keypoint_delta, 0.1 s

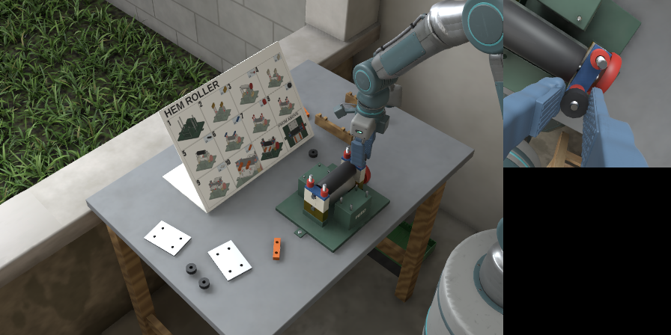R 248 1039 1053, 0 100 0, 51 0 86, 23. Base. Camera 1189, -2 72 70, 100 3 0

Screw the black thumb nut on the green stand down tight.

R503499501490500492510500508 B500500500
